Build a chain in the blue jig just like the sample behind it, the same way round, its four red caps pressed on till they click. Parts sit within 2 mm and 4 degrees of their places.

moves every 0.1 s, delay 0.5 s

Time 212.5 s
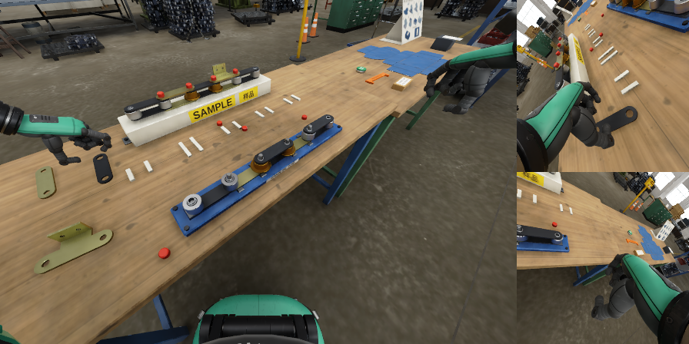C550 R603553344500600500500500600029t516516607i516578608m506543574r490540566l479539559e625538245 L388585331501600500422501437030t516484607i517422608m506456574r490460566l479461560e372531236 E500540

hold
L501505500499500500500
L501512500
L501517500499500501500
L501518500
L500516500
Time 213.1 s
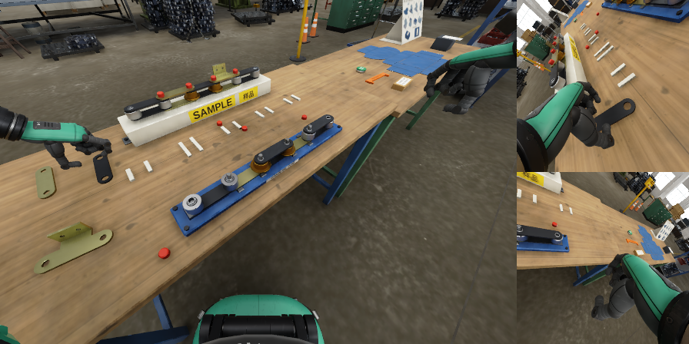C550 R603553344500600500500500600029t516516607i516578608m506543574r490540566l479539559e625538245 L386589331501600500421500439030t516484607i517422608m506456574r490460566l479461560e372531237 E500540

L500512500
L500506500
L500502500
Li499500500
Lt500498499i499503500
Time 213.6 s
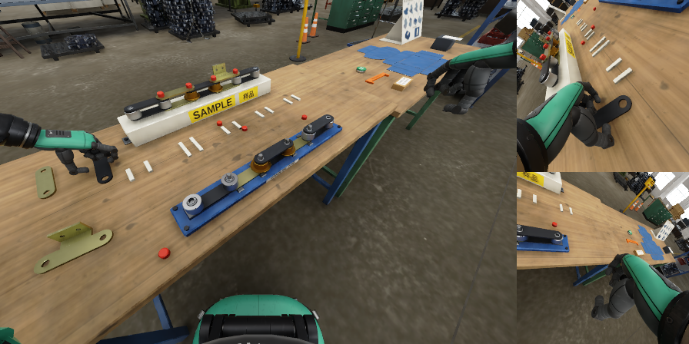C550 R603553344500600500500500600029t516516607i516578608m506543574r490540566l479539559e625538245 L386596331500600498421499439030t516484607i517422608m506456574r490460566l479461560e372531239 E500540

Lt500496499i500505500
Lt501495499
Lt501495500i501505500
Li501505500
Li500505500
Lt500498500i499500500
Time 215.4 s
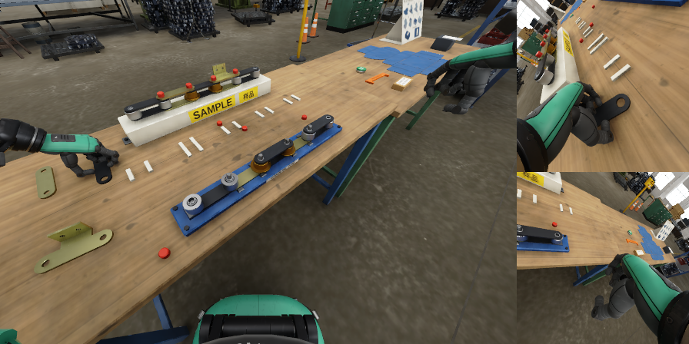C550 R603553344500600500500500600029t516516607i516578608m506543574r490540566l479539559e625538246 L386598331500600498421499439019t516477607i517431608m506456570r490459562l478460556e372532239 E500540

L500479500
L501472500t500489496i502512495m500500498l500500499
L501466500i502513495r499499499
L500459500
L500454500t500487495i502514494m500499499r500499498l500499499
L500451499
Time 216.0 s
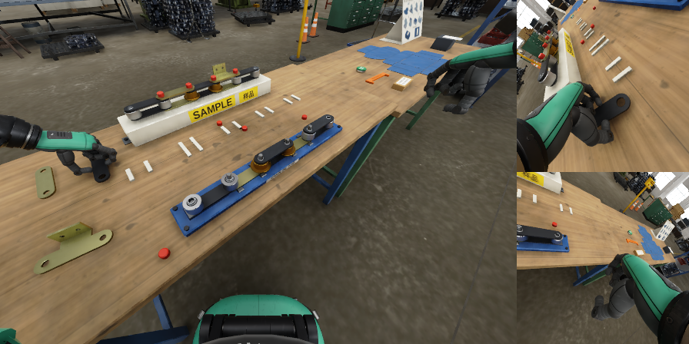C550 R603553344500600500500500600029t516516607i516578608m506543574r490540566l479539559e625538245 L386595331500600498421499439019t517477607i517431608m506456567r490459559l478459554e372531238 E500540

L501450499
L501449500m500500499l501500499e502488508
L501450500500500499500e504486509
L501451500e504485510
L501454499e504486511
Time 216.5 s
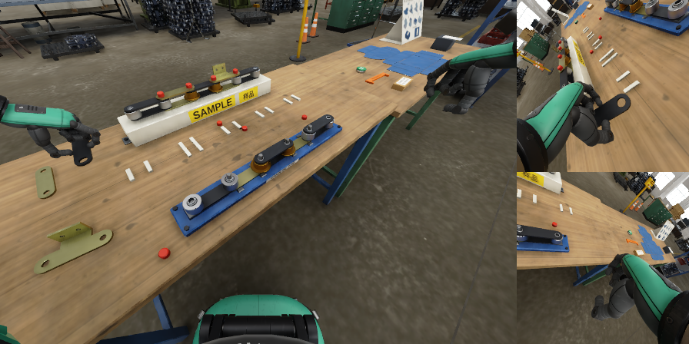C550 R603553344500600500500500600029t516516607i516578608m506543574r490540566l479539559e625538245 L386576331500600499421499439019t517477607i517432609m506456565r490458558l478459552e372530237 E500540

L500458500e505485510
L500465500e504488510
L500473500e504490509
L500481500
L500489500
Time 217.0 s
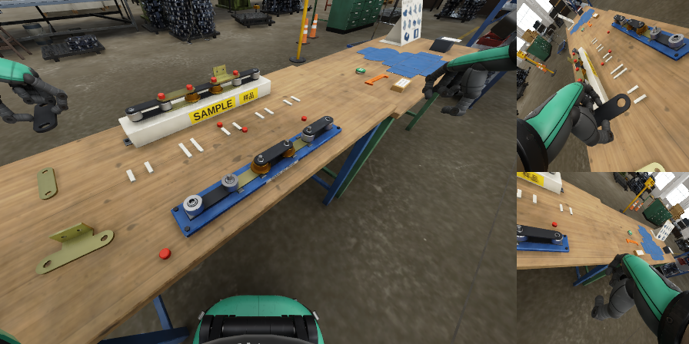C550 R603554345500600500500500600029t516516607i516578608m506543574r490540566l479539559e625538246 L386551332500600499421499439019t517477608i517432609m506455563r490457557l479458551e373525241 E500540

hold
hold
hold
B497502505
B490507519
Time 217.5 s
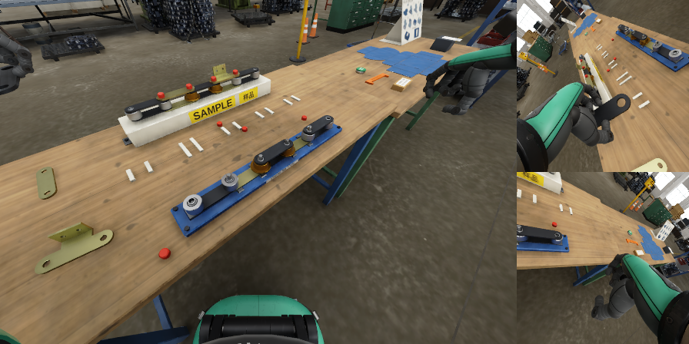C550 R603554345501600500500500600029t516516607i516578608m506543574r490540566l479539559e625538246 L386534332500600499421499439019t517477608i517432609m506455563r490457557l479458551e375519245 E500540

B481513537
L496499495 B475518549
B474518550
B478515540
B488508523
B493506515
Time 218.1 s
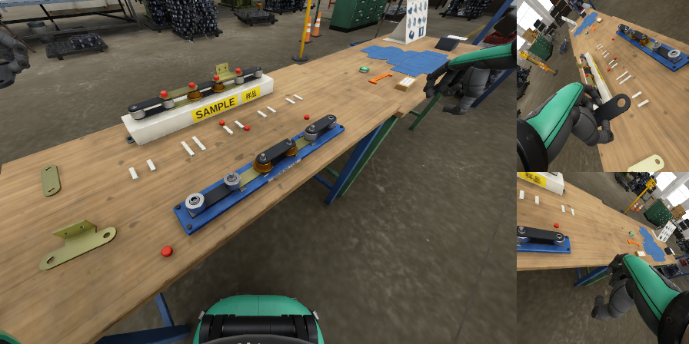C550 R603554344500600500500500600029t516516607i516578608m506543574r490540566l479539559e624538244 L386533332499600498421498439019t517477608i517432609m506455563r490457557l479458551e374518244 E500540

B490510523
B482518539
L492500494500500499500 B478523549
B477523549
B482518538
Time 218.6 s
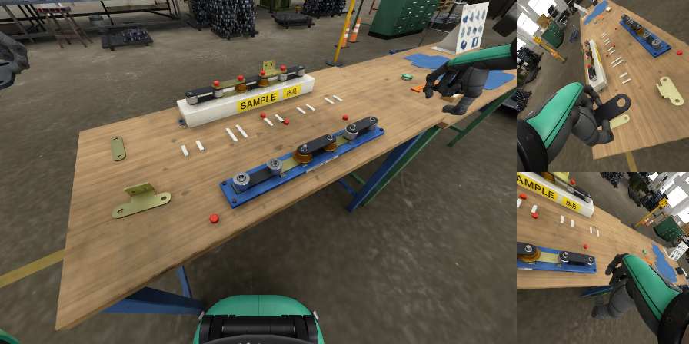C550 R603553345501600501500499600029t516516607i516578608m506543574r490540566l479539559e627538247 L386533332501600499421500439019t517477608i517432609m506455563r490457557l479458551e377519246 E500540

L506498502 B491509521
hold
hold
hold
hold
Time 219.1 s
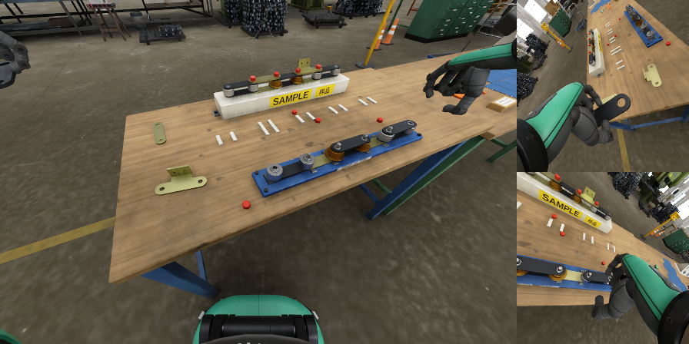C550 R603553345501600500500500600029t516516607i516578608m506543574r490540566l479539559e627538246 L386534332501600498421499439019t517477608i517432609m506455563r490457557l479458551e377518246 E500540

hold
hold
hold
hold
hold
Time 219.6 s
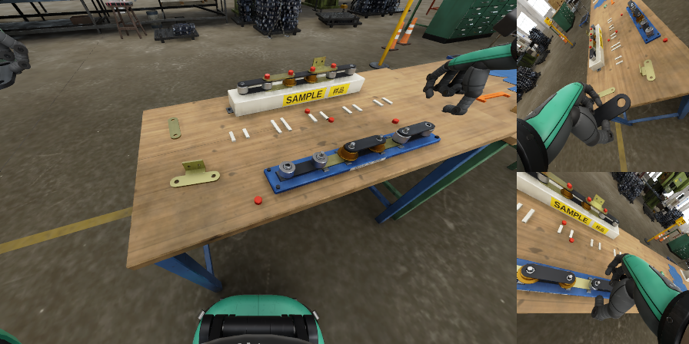C550 R603554344500600500500500600029t516516607i516578608m506543574r490540566l479539559e625538245 L386533331500600498421498439019t517477608i517432609m506455563r490457557l479458551e375518245 E500540

hold
L507501499500498500500
L516503499500496500500
L525505499500494500500
L531506499501492500500
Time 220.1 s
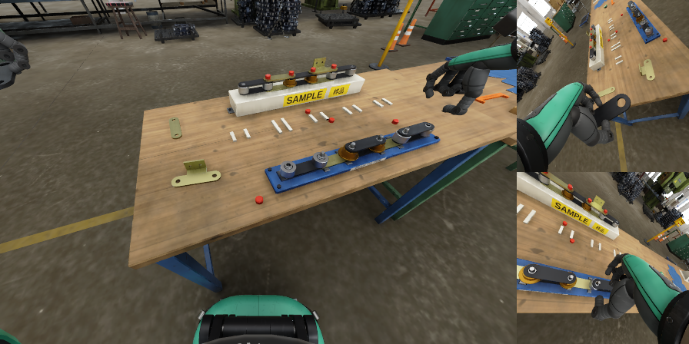C550 R603554345500600500500500600029t516516607i516578608m506543574r490540566l479539559e625538245 L386533332500600498421499439019t517477608i517432609m506455563r490457557l479458551e375518245 E500540

L538508499501491500500
L542509499500489500500
L546509499500489500500
L547510499501489499500
L548511499501488499500
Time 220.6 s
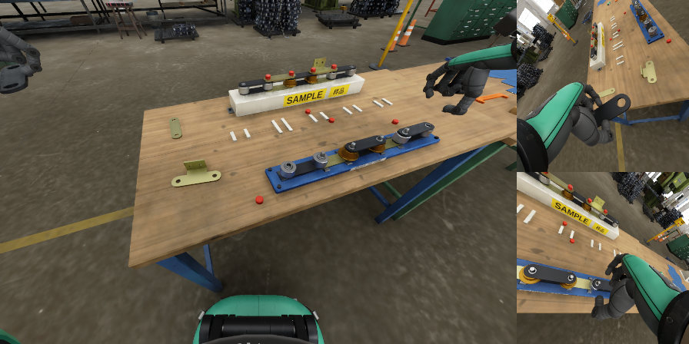C550 R603554345500600500500500600029t516516607i516578608m506543574r490540566l479539559e625538245 L392535331500600498424498435019t517477608i517432609m506455563r490457557l479458551e375520243 E500540

L547511499500488499500e502495504
L548510499500488500500e503491508
L548510499501488500500e505489512
L548511499501488500500e507487516
L548510499500489499500e509486520
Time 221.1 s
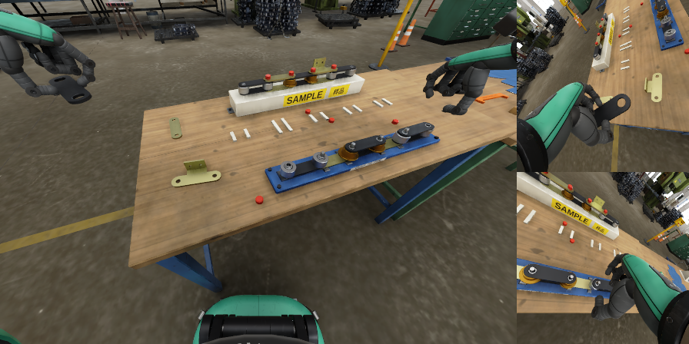C550 R603554345500600500500500600029t516516607i516578608m506543574r490540566l479539559e625538245 L417541331500600499440499420019t517477608i517432609m506455563r490457557l479458551e373523241 E500540

L548511499500489499500e513483524
L548511499500488499500e517480527
L548510499501488500500e521478529
L548510498501488500500e526476531
L548512498500488499500
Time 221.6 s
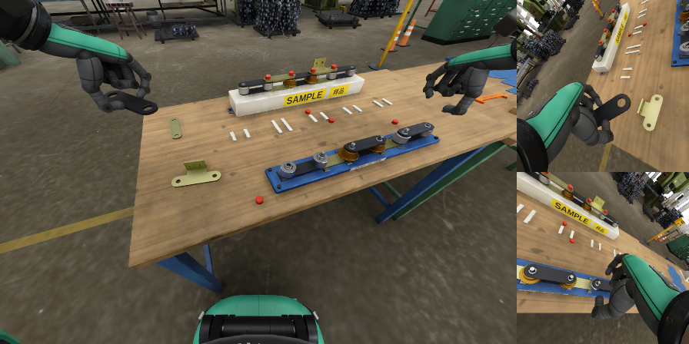C550 R603554345501600500500500600029t516516607i516578608m506543574r490540566l479539559e625538246 L439547331499600499457499410019t517477608i517432609m506455563r490457557l479458551e376518246 E500540

L548511498500488499500
L548511498500488499500
L548511498500488500500e546482532
L548511498500488500500e550485530
L548510498501488500500e552489527
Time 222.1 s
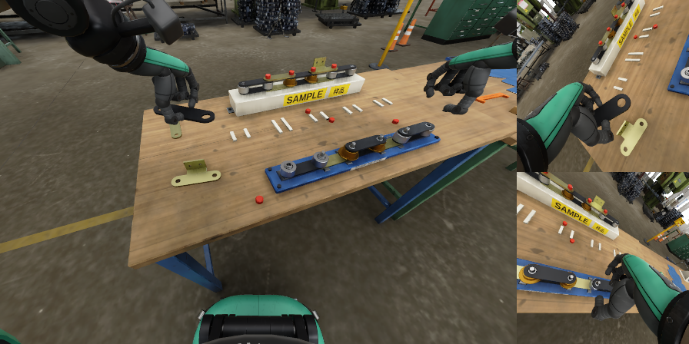C550 R603554344501600500500500600029t516516607i516578608m506543574r490540566l479539559e625538245 L464553330499600500477500403019t517477608i517432609m506455563r490457557l479458551e386507261 E500540

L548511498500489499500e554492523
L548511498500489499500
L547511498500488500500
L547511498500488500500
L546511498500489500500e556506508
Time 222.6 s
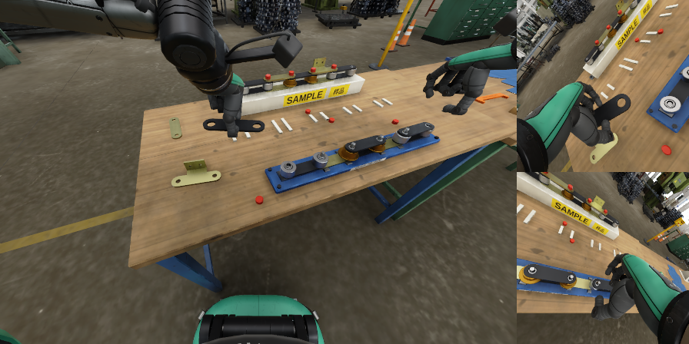C550 R603554345501600500500500600029t516516607i516578608m506543574r490540566l479539559e625538245 L491560330499600500501500400019t517477608i517432609m506455563r490457557l479458551e414497281 E500540

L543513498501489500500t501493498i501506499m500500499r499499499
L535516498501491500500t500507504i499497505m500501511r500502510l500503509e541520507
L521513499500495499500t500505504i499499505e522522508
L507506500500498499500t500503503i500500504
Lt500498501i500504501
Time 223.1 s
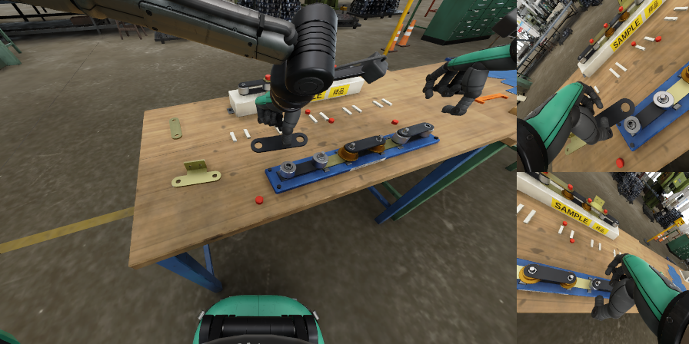C550 R603554345501600500500500600029t516516607i516578608m506543574r490540566l479539559e625538246 L516566329499600500523500403002t517466603i519444603m506455563r490457557l479458551e443498290 E500540

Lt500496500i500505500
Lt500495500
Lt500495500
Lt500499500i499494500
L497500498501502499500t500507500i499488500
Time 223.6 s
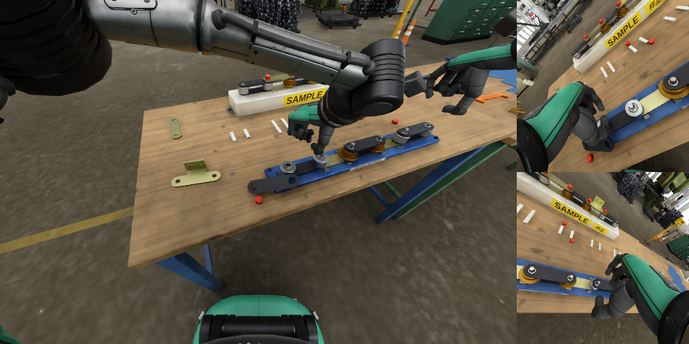C550 R603554345500600500500500600029t516516607i516578608m506543574r490540566l479539559e625538245 L529572329499600501533501406003t517469606i519444608m506457574r490460566l478461559e455504292 E500540

L493501495501504499500t499513500i498483500
L489503492502506498500t499516501i498482500
L487504490502508497500t498514501i498485499
L484504487503511496500t498510501
L481505486503512496500t498505500
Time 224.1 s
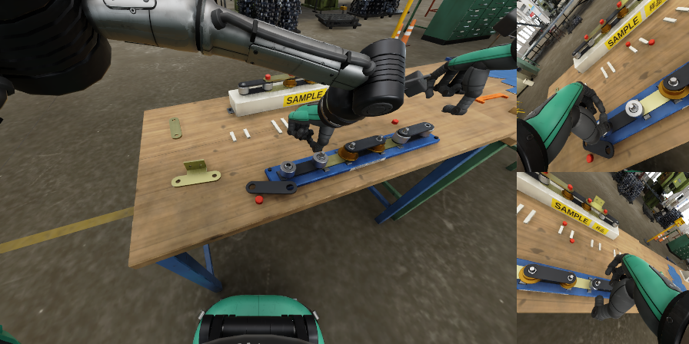C550 R603554345500600500500500600029t516516607i516578608m506543574r490540566l479539559e625538245 L529571329499600501533501406000t517463607i519446608m506456574r490459566l478461560e454504292 E500540

L479506485504513496500t500502499i500499500
L479507484504513496500e462498495
L479508484503513496500e464499493
L480510485503512496500
L483512487502511496500
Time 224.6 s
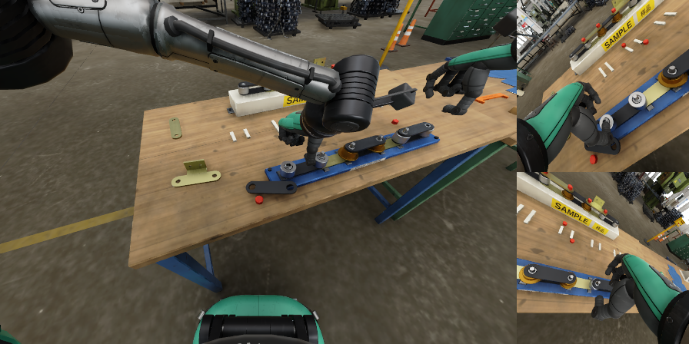C550 R603554345500600500500500600029t516516607i516578608m506543574r490540566l479539559e625538245 L523573325504600505521504402027t516482608i516424607m506456574r490459566l478461560e444503292 E500540

L486513490502509497500
L491515494501506498500
L495514496
L499509498500501500500
hold
